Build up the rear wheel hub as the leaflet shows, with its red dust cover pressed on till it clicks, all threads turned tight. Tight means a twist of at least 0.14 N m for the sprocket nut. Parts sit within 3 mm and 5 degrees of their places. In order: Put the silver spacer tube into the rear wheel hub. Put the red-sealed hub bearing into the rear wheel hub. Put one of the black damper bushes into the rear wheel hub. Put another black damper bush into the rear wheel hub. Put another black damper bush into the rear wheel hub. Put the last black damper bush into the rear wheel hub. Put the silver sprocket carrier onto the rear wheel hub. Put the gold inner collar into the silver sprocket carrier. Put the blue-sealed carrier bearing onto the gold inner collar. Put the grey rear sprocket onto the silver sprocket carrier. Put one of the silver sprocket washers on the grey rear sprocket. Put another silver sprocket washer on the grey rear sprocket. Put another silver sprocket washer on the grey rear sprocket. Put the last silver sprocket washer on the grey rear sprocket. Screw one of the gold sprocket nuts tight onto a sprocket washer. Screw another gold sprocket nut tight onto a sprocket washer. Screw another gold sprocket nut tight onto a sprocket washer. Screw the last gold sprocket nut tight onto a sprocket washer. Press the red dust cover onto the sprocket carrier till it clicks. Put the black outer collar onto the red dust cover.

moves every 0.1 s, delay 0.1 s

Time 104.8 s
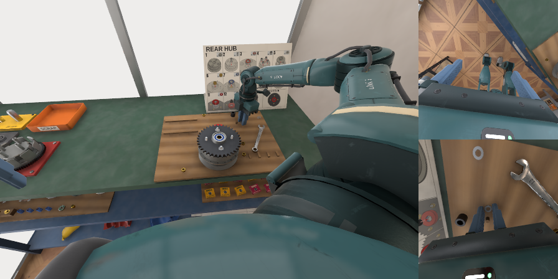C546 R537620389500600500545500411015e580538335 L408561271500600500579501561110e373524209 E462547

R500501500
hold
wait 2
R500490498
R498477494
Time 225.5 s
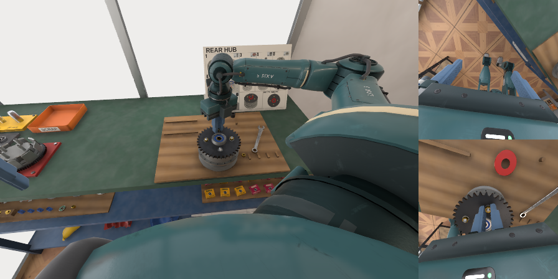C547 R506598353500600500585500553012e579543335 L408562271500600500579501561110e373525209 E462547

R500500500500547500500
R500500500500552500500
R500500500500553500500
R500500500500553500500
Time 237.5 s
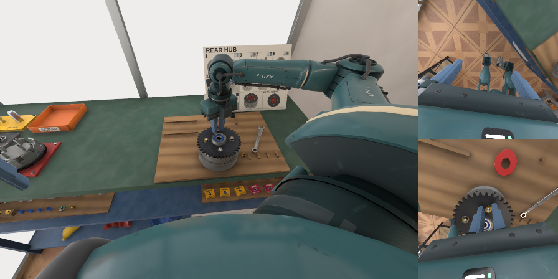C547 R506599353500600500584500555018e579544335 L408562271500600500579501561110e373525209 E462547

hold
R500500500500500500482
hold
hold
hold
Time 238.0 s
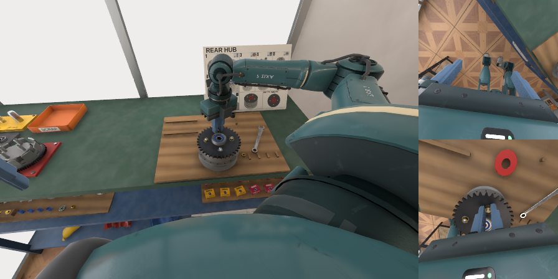C547 R506599353500600500584500555012e579544335 L408562271500600500579501561110e373525209 E462547

R500500500500512500500
R500500500500533500500
R500500500500548500500
R500500500500553500500
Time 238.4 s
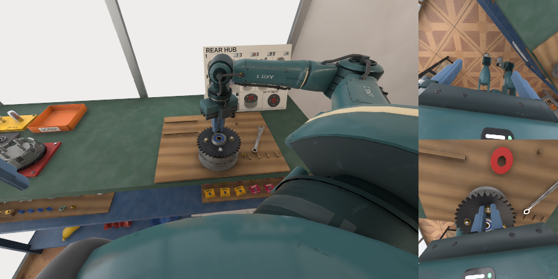C546 R506599353500600500596500527012e579544335 L408562271500600500579501561110e373525209 E462547

R500500500500553500500e498497501
R500500500500554500500
R500500500500554500500
R500500500500553500500
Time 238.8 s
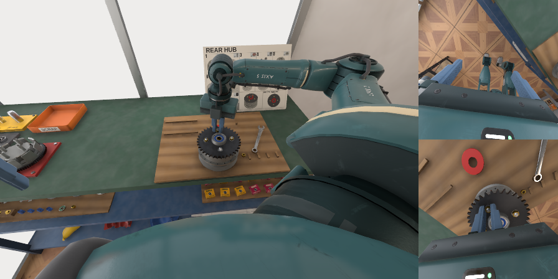C546 R506599353500600500587500451012e579543336 L408562271500600500579501561110e373525209 E462547

R500500500500554500500
R500500500500553500500
R500499500500554500500
R500499500500554500500
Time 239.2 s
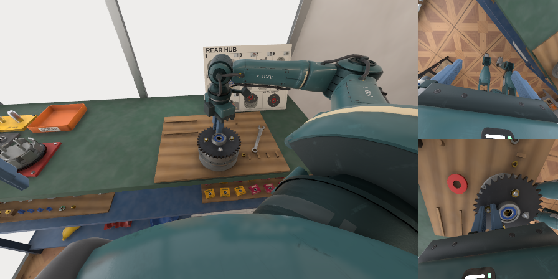C547 R506599353500600501528500404012e578544336 L408562271500600500579501561110e373525209 E462547

R500499500500553500500e501498500
R500499500500553500500
R500499500500555500500
R500499500500554500500
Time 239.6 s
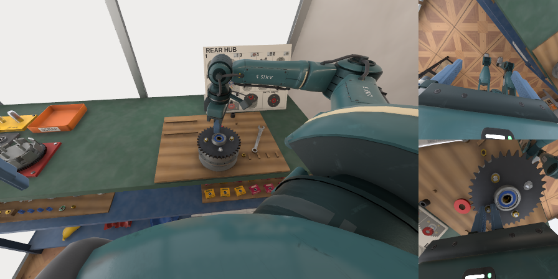C547 R506599353501600500452501412012e578544336 L408562271500600500579501561110e373525209 E462547

R500499500500553500500
R500499500500554501500e500497500
R500499500500554501500
R500499500500553500500
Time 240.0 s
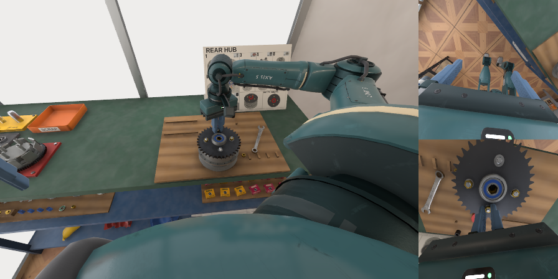C547 R506599353500600500404500471012e578544335 L408562271500600499579501561110e373525209 E462547

R500499500500548500500
R500499500500536500500
R500499500500523500500
R500499500500512500500
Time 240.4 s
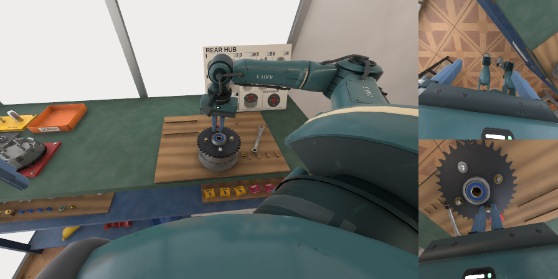C547 R506599353500600500405500530013e578544335 L408562271500600500579501561110e373525209 E462547

hold
hold
hold
hold
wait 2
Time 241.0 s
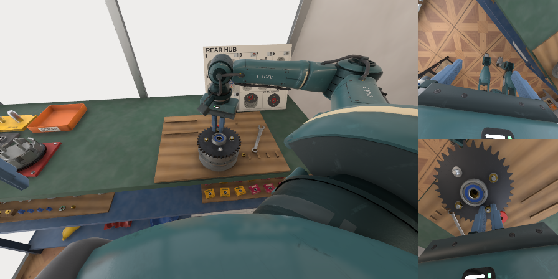C547 R506599353500600500407500535013e578544335 L408562271500600499579501561110e372525208 E462547

R499498500
hold
hold
R500498500500501500510
R500498500500501500506
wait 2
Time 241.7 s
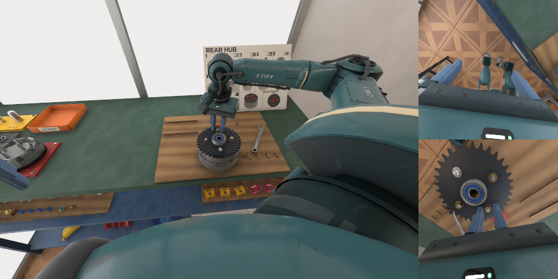C546 R506598353500600500407500536019e578544336 L408562271500600500579501561110e373525209 E462547

hold
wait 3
R500502499
hold
hold
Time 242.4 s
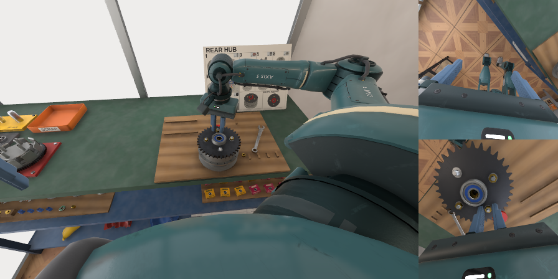C547 R506599353500600500407500536019e578544336 L408562271500600500579501561110e373525209 E462547

hold
R500492500500499500500
R503484499500496500505
R515478494500483500500
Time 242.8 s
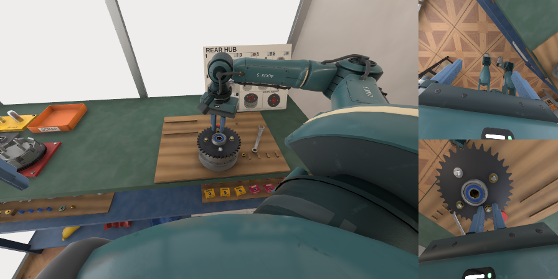C547 R506596353500600500406500534024e579543335 L408562271500600500579501561110e373525209 E462547

R530477487500469500500
R542483481500460500500
R547493479500456500500
R545512480500455500500
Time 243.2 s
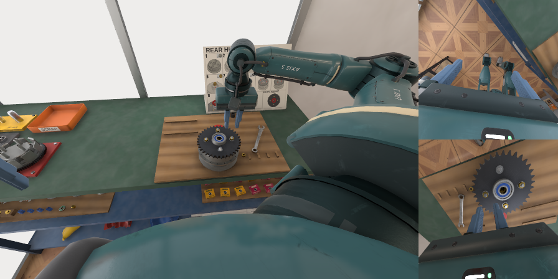C546 R522589346500600501402500482024e593540324 L408562271500600500579501561110e373525209 E462547

R539529482499454500500
R529543487499454499500
R518549492500456500500
R508544496500465500500
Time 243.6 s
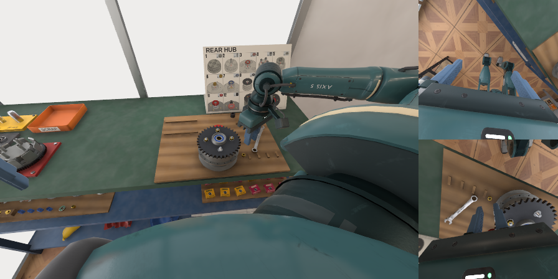C546 R535605340500600500433500426024e603538313 L408562271500600500579501561110e373525209 E462547

R503533498500476500500
R500519499500487500500
R500507500
hold
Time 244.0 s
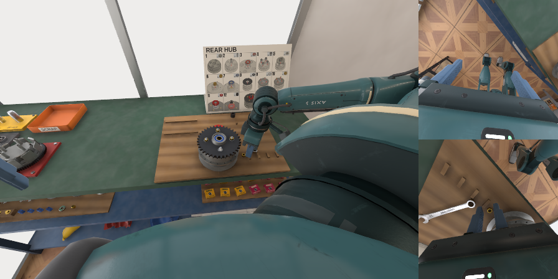C547 R535614339500600500452500412024e602538314 L408562271500600500579501561110e373525209 E462547

hold
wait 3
R497502502500499500500
R494505504500497500500
R491508505500496500500
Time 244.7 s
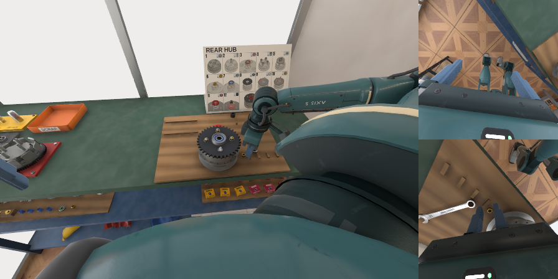C546 R535615340500600500453500412024e601539315 L408562271500600500579501561110e373525209 E462547

R490510506500496500500
R493511504500497500500
R497511502
R500507500
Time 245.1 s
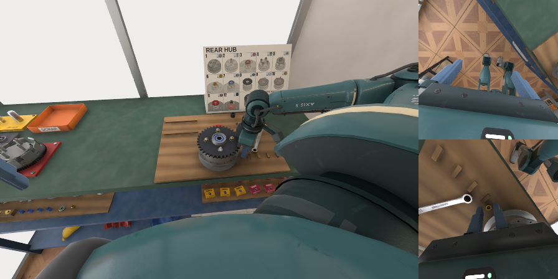C547 R531619342500600500457500410024e598541319 L408562271500600500579501561110e373525209 E462547

R500503500
R500501500
hold
hold
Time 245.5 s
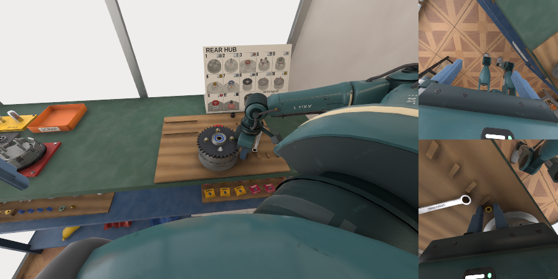C547 R531620342500600500457500410024e598541319 L408562271500600500579501561110e373525209 E462547

R500500500500500500477
hold
hold
hold
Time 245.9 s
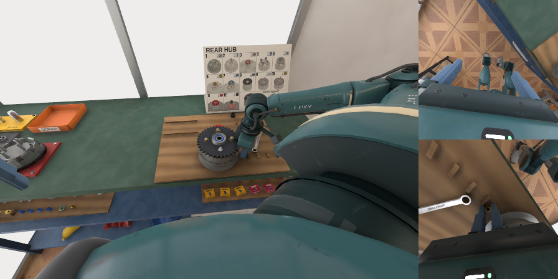C547 R531620342500600500457500410012e598541319 L408562271500600500579501561110e373525209 E462547

hold
hold
R500491500
R500482500
R500475500
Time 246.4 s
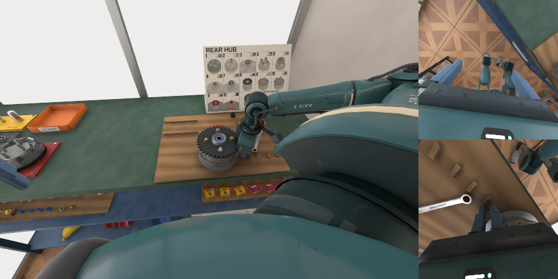C547 R531617342500600500457500410012e599540318 L408562271500600500579501561110e373525209 E462547

R501474500
R500474500500498500500
R500476500500493500500
R499479500500479500500
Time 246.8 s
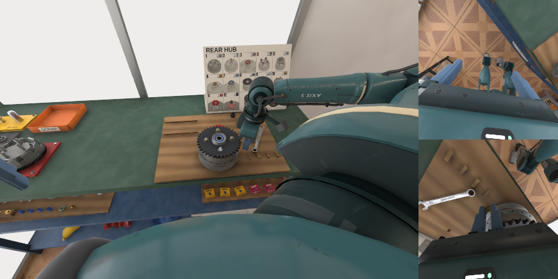C546 R531606342500600500461500408012e601539316 L408562271500600500579501561110e373525209 E462547

R499482499500466500500
R497484499500460500500
R496485498500459500500
R495485498500459500500
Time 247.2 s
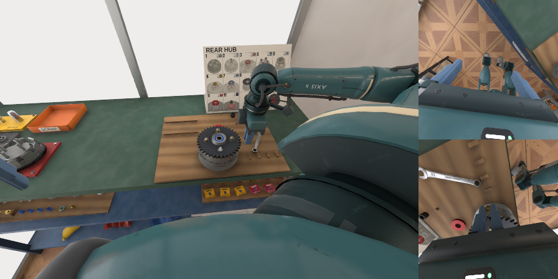C546 R530599341500600500514500401012e601538316 L408562271500600500579501561110e373525209 E462547

R493486497500458500500
R491487496500458500500
R489488495500458500500
R488490495500459500500
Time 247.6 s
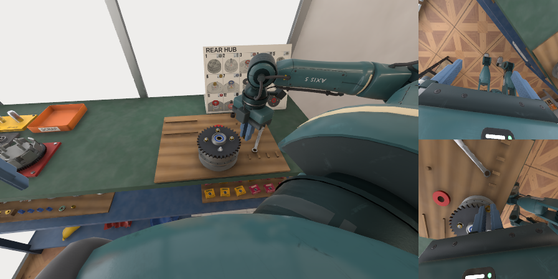C547 R527593340500600500568500427012e599539319 L408562271500600500579501561110e373525209 E462547

R488492495500459500500
R487494494500458500500
R485496493500458500500e489500512 Le501500500
R485497493500459500500
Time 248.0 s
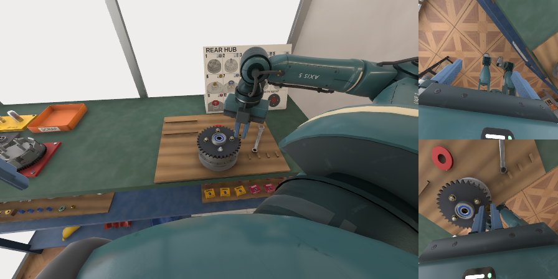C547 R521590337500600500598500479012e594540323 L408562271500600500579501561110e373525209 E462547

R485497494500458500500
R486500493500459500500
R485501493500459500500
R485502493500459500500
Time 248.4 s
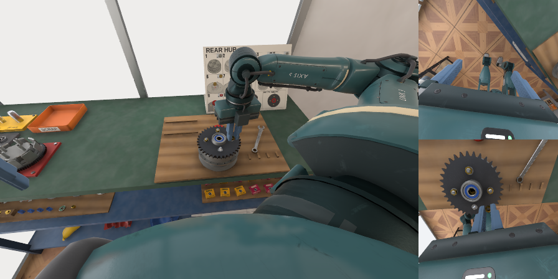C547 R515590335500600500592500539012e589541328 L408562271500600500579501561110e373525209 E462547

R485503494500459500500
R486505494500458500500
R487507494500460500500
R491508495500470501500e493500505
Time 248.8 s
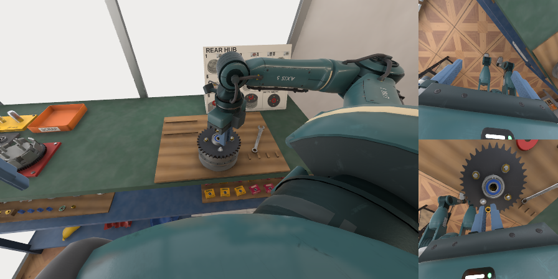C547 R509592332501600500555500584012e583542333 L408562271500600500579501561110e373525209 E462547

R495509497500480501500
R498506499500490500500
hold
hold
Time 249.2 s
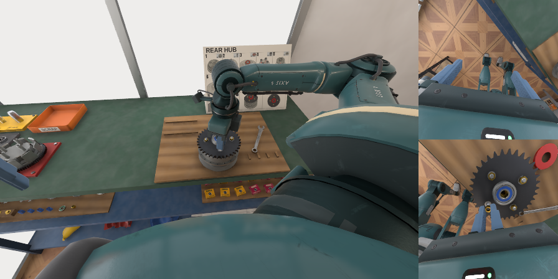C547 R507594331500600500538500593012e582542333 L408562271500600500579501561110e373525209 E462547

R500500500500500500500
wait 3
R500504500
R500508500
R500507500
R501504500
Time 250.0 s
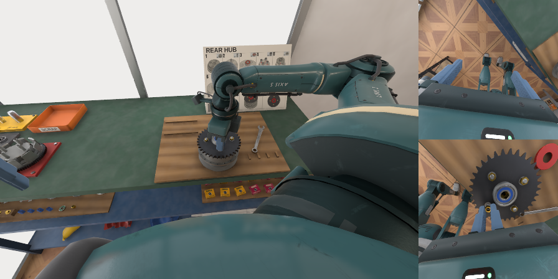C547 R507596331500600500538500593012e582543333 L408562271500600500579501561110e373525209 E462547

R501502500
hold
hold
R500500500500522500500
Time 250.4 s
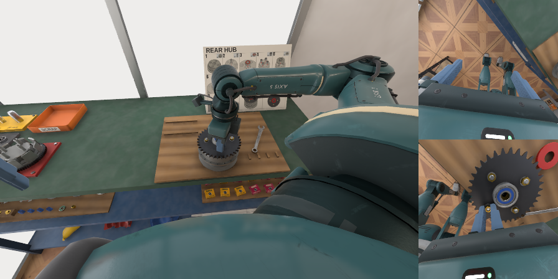C546 R507597331500600500538500593012e582543333 L408562271500600500579501561110e373525209 E462547

R500500500500544500500
R500500500500554500500
R500500500500554500500
R500500500500554500500
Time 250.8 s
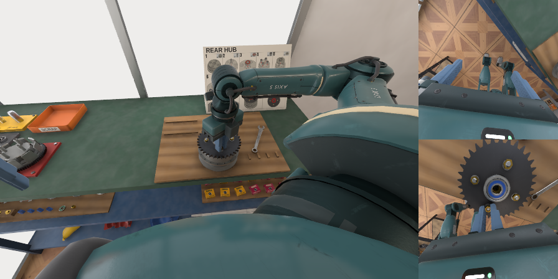C546 R507597331500600500589500546012e582544333 L408562271500600500579501561110e373525209 E462547

R500500500500555500500e501498500
R499500500500554500500
R499500500500555500500
R499500500500555500500
